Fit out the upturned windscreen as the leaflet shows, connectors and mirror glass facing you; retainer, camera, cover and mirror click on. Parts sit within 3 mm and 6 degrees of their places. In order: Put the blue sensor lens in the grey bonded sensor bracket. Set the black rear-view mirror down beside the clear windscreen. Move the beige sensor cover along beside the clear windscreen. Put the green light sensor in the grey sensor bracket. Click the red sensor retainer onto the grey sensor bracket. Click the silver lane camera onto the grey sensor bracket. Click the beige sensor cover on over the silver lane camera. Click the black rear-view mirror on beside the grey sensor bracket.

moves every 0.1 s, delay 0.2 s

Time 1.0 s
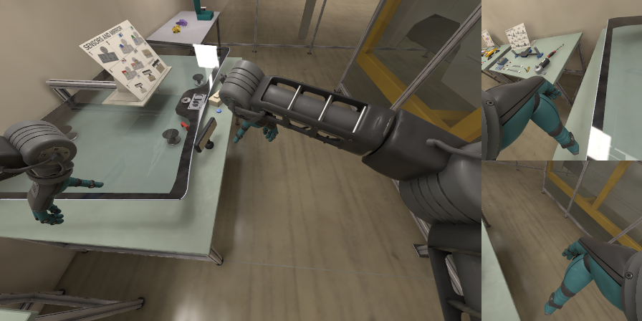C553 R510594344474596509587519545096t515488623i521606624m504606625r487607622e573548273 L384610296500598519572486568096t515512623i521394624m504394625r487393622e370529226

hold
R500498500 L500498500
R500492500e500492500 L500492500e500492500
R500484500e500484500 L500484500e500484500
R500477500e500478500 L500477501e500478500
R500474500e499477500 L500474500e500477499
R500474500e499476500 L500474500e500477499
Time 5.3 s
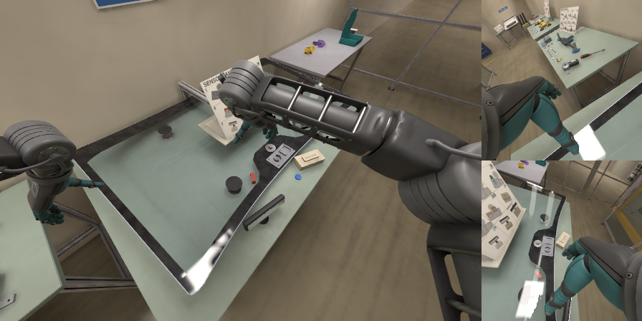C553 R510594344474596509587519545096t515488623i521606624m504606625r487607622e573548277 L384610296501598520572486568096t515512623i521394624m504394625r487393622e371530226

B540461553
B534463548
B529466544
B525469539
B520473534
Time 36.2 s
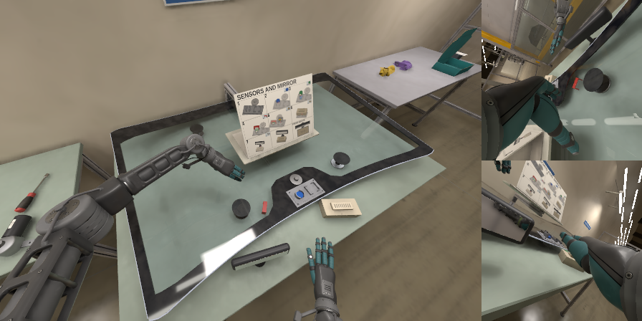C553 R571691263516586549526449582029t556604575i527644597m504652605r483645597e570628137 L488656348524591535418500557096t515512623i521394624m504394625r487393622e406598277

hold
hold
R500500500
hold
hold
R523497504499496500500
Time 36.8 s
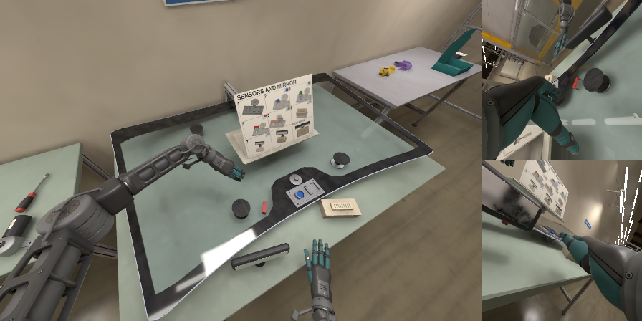C553 R571695263516586549526449582029t556604575i527644597m504652605r483645597e571628138 L488656347524591535418500557096t515512623i521394624m504394625r487393622e406598277

R546495509500493500500
R559492512500491500500e553490509
R557493512500492500500e553488512
R555494512500492500500e543488513
R555496512500492500500e530492512
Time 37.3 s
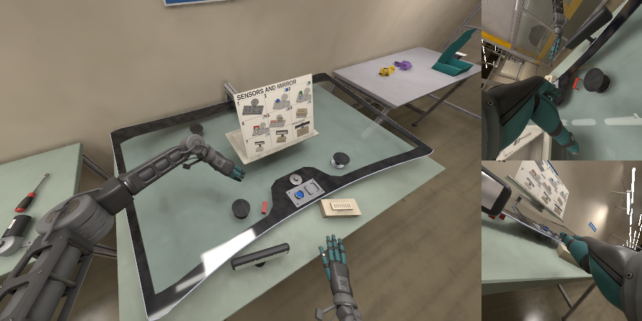C553 R592692267510586550517449585029t556604575i527644597m504652605r483645597e591624141 L488656347524591535418500557096t515512623i521394624m504394625r487393622e406598277

R555496512500492500500
R556497511500492500500
R556497511500492500500
R556498511500492500500e509513522
R556499512500492500500e511513527
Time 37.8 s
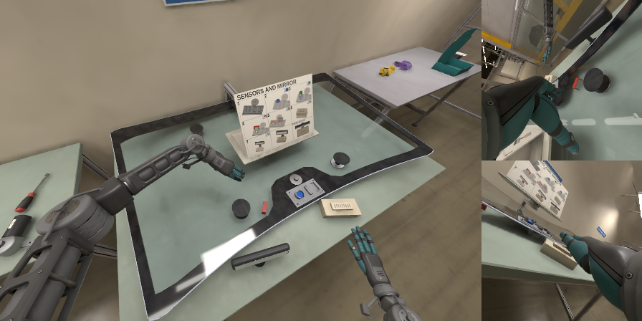C553 R621690273502586550504449586029t556604575i527644597m504652605r483645597e602624149 L488656347524591535418500557096t515512623i521394624m504394625r487393622e406598277

R555500511500492500500
R555500512500492500500
R555501512500492500500
R555501513500492500500
R554502512500492500500
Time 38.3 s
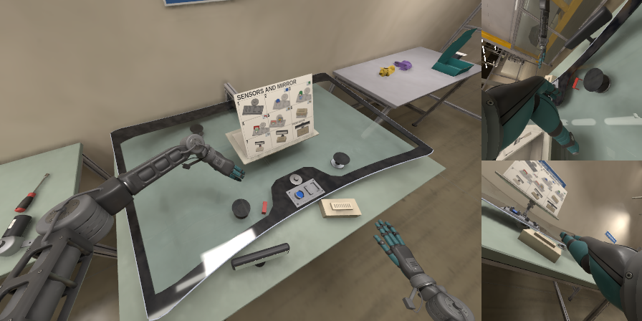C553 R651690280494586550491449586029t556604575i527644597m504652605r483645597e611629167 L488656347524591535418500557096t515512623i521394624m504394625r487393622e406598277

R545503510500494499500
R532502506499496499500
R516502502499498500500
hold
hold
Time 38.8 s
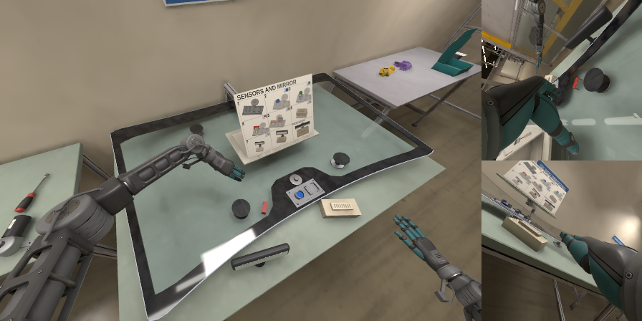C553 R671690284489586550482449584029t556604575i527644597m504652605r483645597e621626190 L488656348524591535418500557096t515512623i521394624m504394625r487393622e406598277

hold
hold
hold
hold
R479499495500498500500
R459498491500495500500e488506463
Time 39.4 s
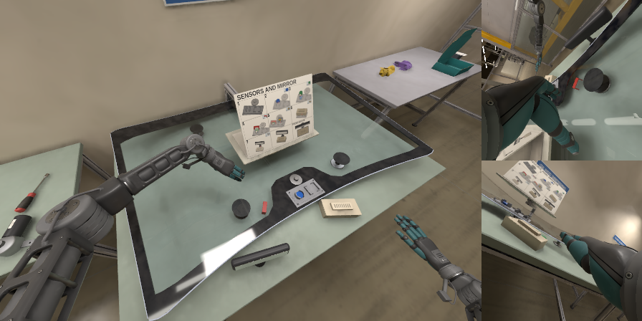C553 R671691284489586550482449584029t556604575i527644597m504652605r483645597e621626190 L488656347524591535418500557096t515512623i521394624m504394625r487393622e406598277

R449499487500494500500e485505459
R450498489500495500500e485503464
R451498490500495500500
R451501489500494500500
R450503488500494500500
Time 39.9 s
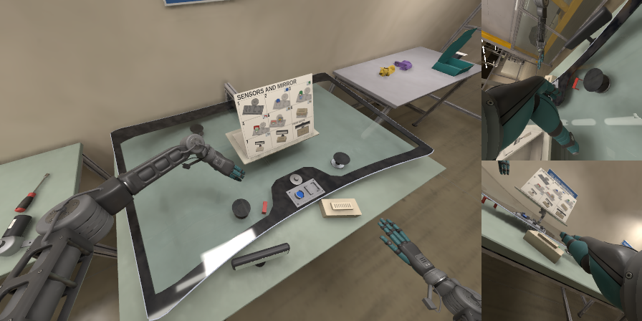C553 R646690279485586548474450583029t556604575i527644597m504652605r483645597e614628170 L488655348524591535418500557096t515512623i521394624m504394625r487393622e406598277

R450503489501495501500
R450504490501495501500
R451504490500494500500
R451505490500494500500e486501484
R452507489500494501500e484503486
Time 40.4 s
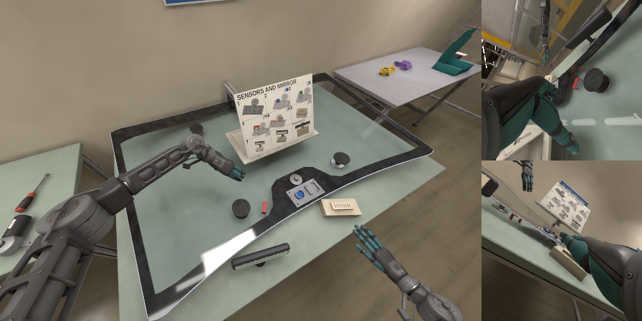C553 R620692273481586547466450579029t556604575i527644597m504652605r483645597e607627158 L488656347524591535418500557096t515512623i521394624m504394625r487393622e406598277

R458507491500495501500
R468505493500496500500
R483503496
hold
hold
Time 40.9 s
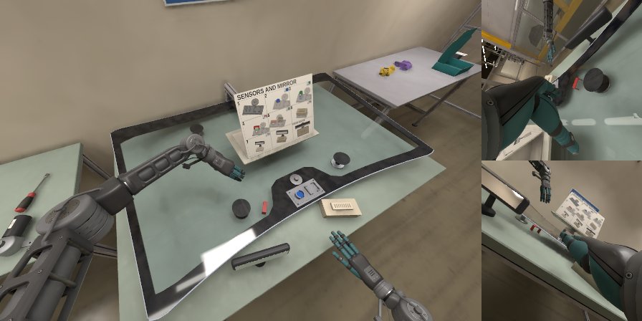C553 R600694269477586545460450577029t556604575i527644597m504652605r483645597e601627153 L488656347524591535418500557096t515512623i521394624m504394625r487393622e406598277

hold
hold
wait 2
L507500480500505498500t500489501i500511501m500512500r500512500
L514501459500510496500
L517503449500512496500t500486501i500513500m500512500r500511500
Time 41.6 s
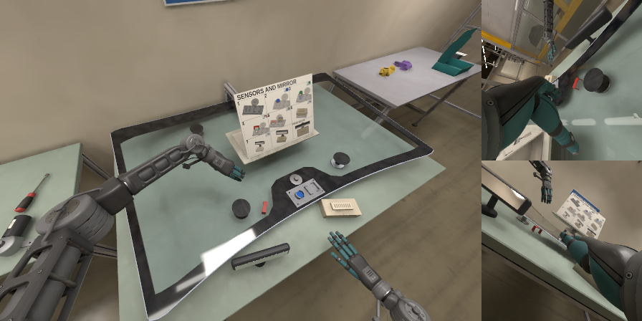C553 R601695269477586545460449577029t556604575i527644597m504652605r483645597e601627153 L488655347525591535418500558096t515512623i521395624m504394625r487394622e405599276

L517503451500512496500t500488500i500511500m500512500r500512500
L518504452499513495500t500488500i500512500m500512500r500512500
L518505452499513495500t500488500i500512500m500512500r500512500
L518506451499513495500t500497500i500502500m500501500r500506500
L517506452498513495500t501484498i500508499m500504499r500506500
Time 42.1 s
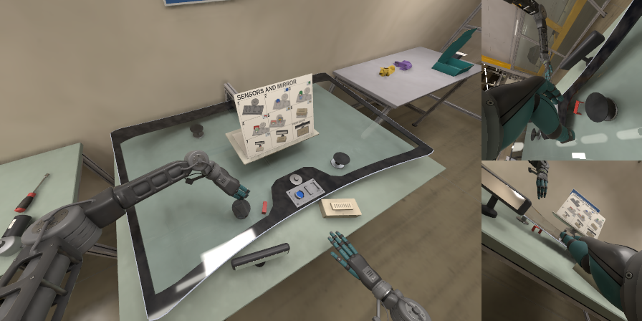C553 R601695269477586545460449577029t556604575i527644597m504652605r483645597e601627153 L498657321539588527433507574060t515491624i521416625m504416625r488415622e398603271

L517507452498513495500t500497500i500504500m500505500r500504500
L518508452498513496500t500498500m500505500
L518509452498512496500t500497500i500502500m500501500
L518509453497512496500t500501500i500499500m500501500
L518510453497512496500i500499500
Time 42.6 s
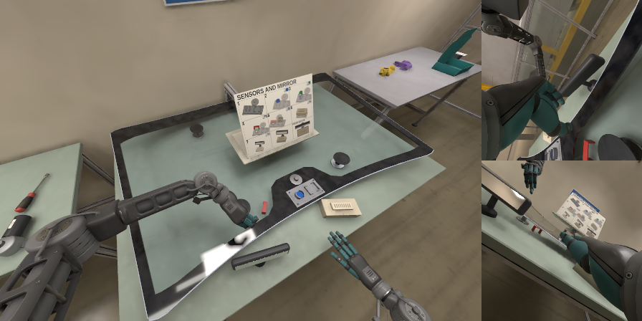C553 R600695269477586545460449577029t556604575i527644597m504652605r483645597e601627153 L508660294551585515453513587044t515482624i521424625m504423625r488423622e398609267

L518511454497513496500i500499500
L515509462498511496500
L510507472498507497500
L505504485499504499500
hold
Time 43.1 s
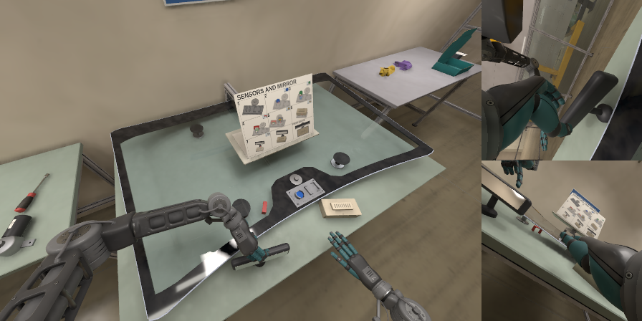C553 R601695269477586545460450577029t556604575i527644597m504652605r483645597e601627153 L517665271559581500473520594044t515482624i521424625m504423625r488423622e403616266

hold
L500500500
hold
hold
hold
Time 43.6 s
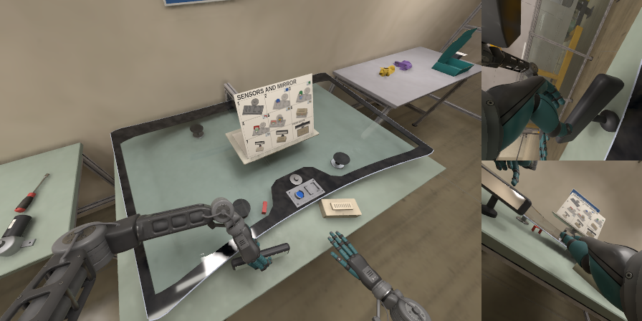C553 R601695269477586545460449577029t556604575i527644597m504652605r483645597e601627153 L518666269559581498476520595044t515483624i521424625m504423625r488423622e403616266

L499512500
L499523499
R500500500 L499525499499500500500
L500519499
L500511500
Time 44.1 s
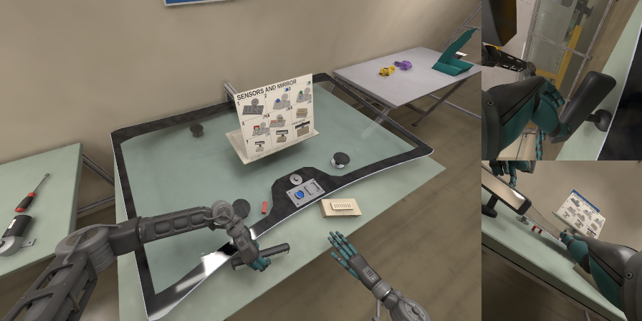C553 R601695269477586545461449577029t556604575i527644597m504652605r483645597e601627153 L517673268559581497476521595044t515483624i521424625m504423625r488423622e404619264

hold
hold
Lt500494500i500505500m500506500r500506500
Lt500488500i500512500m500512500r500512500
Lm500512500r500512500
Lt500498500i500501500m500501500r500505500
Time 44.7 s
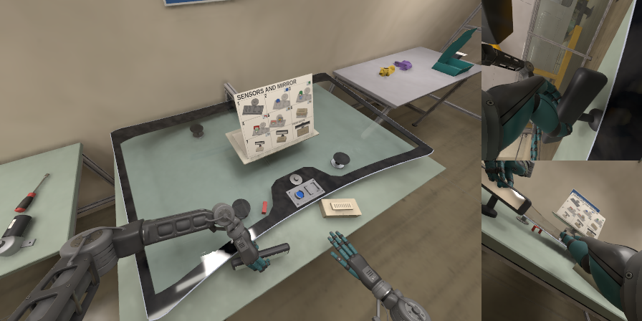C553 R600695269477586545460449577029t556604575i527644597m504652605r483645597e601627153 L517676268559581497476521595038t515480624i521426625m504427625r488426622e405620264

Lt501486496i500506498m500502498r500503499
Lt503471489i499514495m500506497r500505498
Lt504463483i499521493m500511496r501507498
Lt503466484i499521492
Lt503465484i500524492m501513496
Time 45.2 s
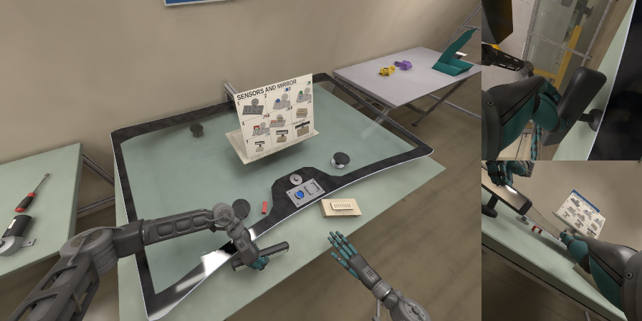C553 R600695269477586545460449577029t556604575i527644597m504652605r483645597e601627153 L517676268559581497476521595022t516470623i521433625m504433625r487434622e405620264

Li500524491
hold
L499498500t501468486i499521492m500511496r500506498
L499487500t501470487i499520493m500510496
L500473500r500505499
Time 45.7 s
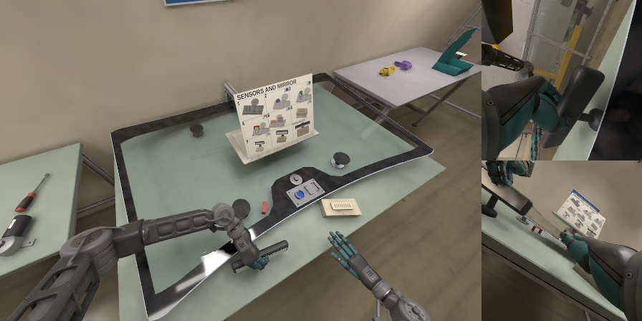C553 R600695269477586545460449577029t556604575i527644597m504652605r483645597e601627153 L517675268559581497476521595021t517470624i521433625m504434625r488435622e405620264

L500466501t500471489i499519494m500509497
L498466499t499472489
L488471489i500518494
L475478480t499473489m501508497e471485492
L465487472t499473490i500517495
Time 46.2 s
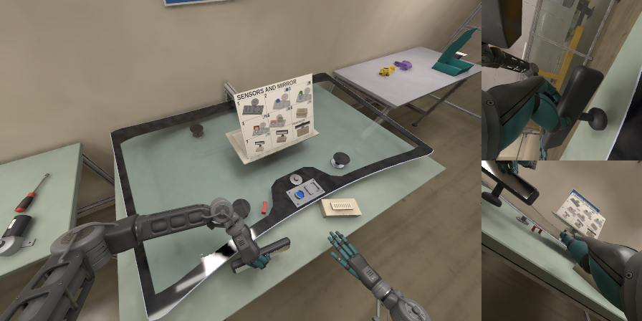C553 R601694269477586545460449577029t556604575i527644597m504652605r483645597e601627153 L517662268559581498475521595022t517471624i520433625m503435625r487436622e400614266

L460494469500500500500t498474490i500516495m501507497
L459499467
L459502467500501500500t498475490
L460504468t498475491
L463508470
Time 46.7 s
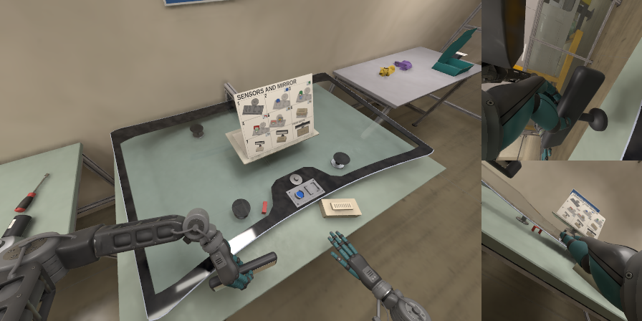C553 R600694269477586545460449577029t556604575i527644597m504652605r483645597e601627153 L497657252559581498475521595022t517471624i522434625m504434625r487436622e379606253

L473513478500500500500
L485518488
L494522496
L498524499
L500523500
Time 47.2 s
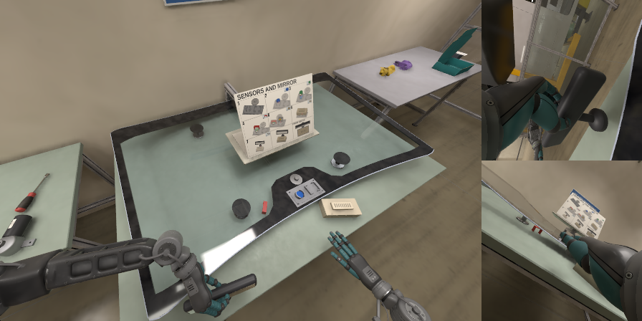C553 R600694269477586545461449577029t556604575i527644597m504652605r483645597e601627153 L483664241559581498476520595022t516472624i522434625m504435625r488436622e370603242

L500522500
L500517501
L499511500
L499505500
hold
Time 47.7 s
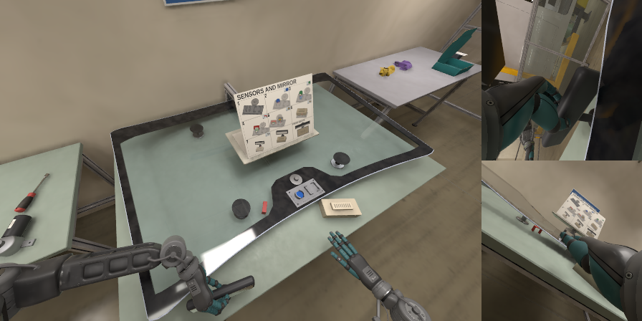C553 R601694269477586545460449577029t556604575i527644597m504652605r483645597e601627153 L483675241559581498476521595022t516472624i522434625m504435625r488436622e372607242

hold
R500486500 L500502501t499487496i499507498m500503499r500503499
R500473500 L500500501t501500500i500501500m500501500r500501500
R500478500 L500490500t500502500i500498500m500498500r500498500
L500478502t500504500i501496500m500496500r500496500
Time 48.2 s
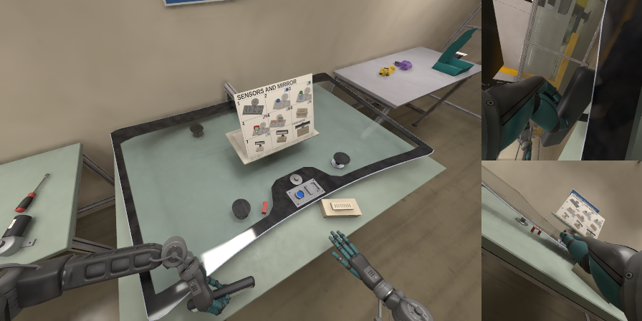C553 R601689269477586545460449577029t556604575i527644597m504652605r483645597e604624151 L483675241559581498476521595024t516473624i521434625m504434625r487435622e372607242

L499471511501498501500t499507500i500492500m500492500r500490500
L501473522501496501500t499507500i500494500m500494500r500492500
L503480536501493502500t499504500
L503488546501491503500
R500500500 L502491551502490503500e506494514
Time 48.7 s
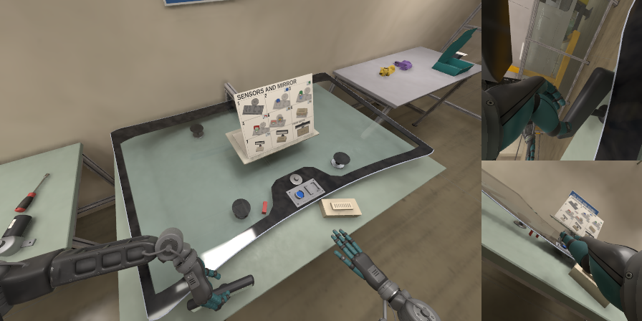C553 R600687269477586545460449577029t556604575i527644597m504652605r483645597e604623151 L483663250557582502470518594039t515481624i522426625m504426625r487426622e371603244

L503492552502490503500t500499500
L503492551502490503500
L503493551502490503500
L503493552502490503500
L503494552502490503500
